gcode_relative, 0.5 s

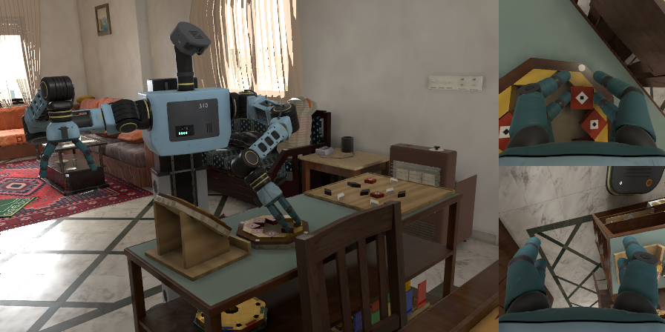R 337 -465 1061, 0 0 -100, 0 100 0, 112, tips 19 -66 131, 19 66 131, -19 66 131, -19 -66 131. L 620 91 873, 49 40 -77, 82 -52 26, 30, tips 19 23 131, 19 -23 131, -19 -23 131, -19 24 131. Base. Camera 1638 -563 1342, -86 44 -24, 46 88 -4

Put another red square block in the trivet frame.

T2 G91 G1 X0.4 Y0.3 Z-1.2 A0.7 B-0.1 C0.0 S44.1
T2 M100 (thumb) 0.0 7.2 -0.5
T2 M100 (index) 0.0 -6.7 -0.1
T2 M100 (middle) 0.0 -8.4 1.1
T2 M100 (ring) 0.0 7.7 -0.8
